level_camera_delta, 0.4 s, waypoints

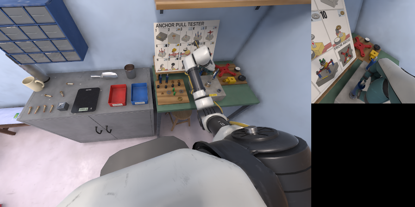R 314 527 577, -7 96 25, 96 0 27, 6, tips 15 32 124, 15 62 125, 6 44 65, -10 42 58, -22 41 52. Base. Camera 1505, 0 86 52, 100 0 0

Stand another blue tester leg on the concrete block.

R498514500501500498494t501507498i501493498m500500500r500500500l500500500 B500500500
